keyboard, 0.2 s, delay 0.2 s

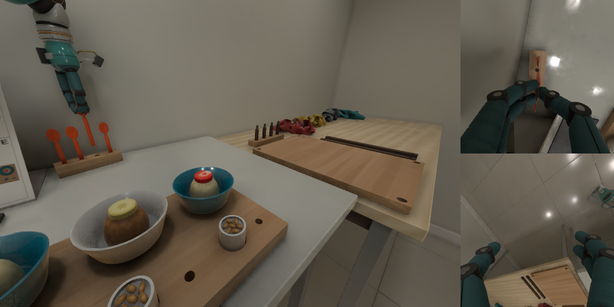R 529 -124 -105, 23 97 13, -96 25 -16, 112, tips 0 -65 145, 12 64 147, -12 63 147. L -404 51 459, 1 100 0, 78 -1 -63, 0, tips 0 8 145, 12 -5 146, -12 -5 146. Base. Head 19 22. Camera 222, 0 37 93, 100 0 0

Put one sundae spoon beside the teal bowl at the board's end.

L> d26 r31 s14
